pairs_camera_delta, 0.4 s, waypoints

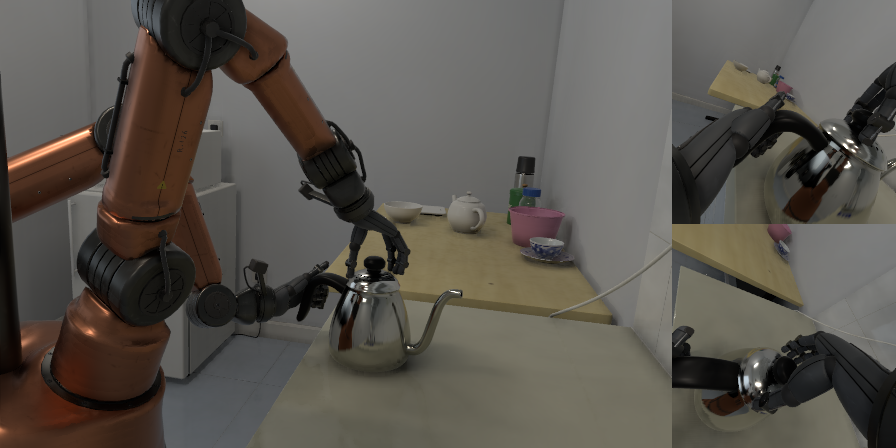R 62 75 914, -6 97 25, 87 -7 49, 72, tips 13 -4 104, 18 81 105, 3 81 105, -11 81 102. L -1 132 959, 97 21 -10, -16 27 -95, 0, tips 55 -80 67, 19 -43 66, 4 -43 64, -10 -43 63. Camera 419, 5 -98 -21

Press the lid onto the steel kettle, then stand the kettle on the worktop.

R: position x=+0 y=-9 z=-2 grip=-1 thumb thumb_x=+0 thumb_y=+1 thumb_z=+0 index index_x=+0 index_y=+0 index_z=+0 middle middle_x=+0 middle_y=+1 middle_z=+0 ring ring_x=+0 ring_y=+0 ring_z=+0 | L: position x=+0 y=+0 z=+0 rotation rx=+0.0 ry=+0.0 rz=+0.1 thumb thumb_x=+0 thumb_y=+0 thumb_z=+0 index index_x=+0 index_y=+0 index_z=-1 middle middle_x=+0 middle_y=+0 middle_z=+0 ring ring_x=+0 ring_y=+0 ring_z=+1
